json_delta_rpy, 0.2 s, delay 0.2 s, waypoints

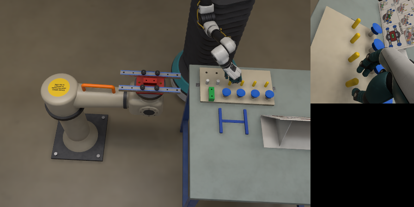R 527 -169 927, 0 0 -100, 64 77 0, 32, tips 15 23 124, 24 70 125, 6 70 126, -10 40 66, -21 39 59. Base. Camera 1363 -916 2524, -45 16 -88, 30 95 2

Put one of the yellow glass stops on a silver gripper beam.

{"arm": {"position": {"x": 0.3, "y": 0.0, "z": -24.9}, "rotation": {"roll": 0.1, "pitch": 0.0, "yaw": -0.3}, "grip": 0.24, "thumb": {"thumb_x": 0.0, "thumb_y": 4.0, "thumb_z": 0.0}, "index": {"index_x": 0.0, "index_y": -4.0, "index_z": 0.0}, "middle": {"middle_x": 0.0, "middle_y": -6.0, "middle_z": -1.0}, "ring": {"ring_x": -0.3, "ring_y": 0.1, "ring_z": -0.8}, "little": {"little_x": -0.4, "little_y": 0.0, "little_z": -0.4}}, "base": {"forward": 0.0, "left": -0.1, "turn_left": 0.0}}
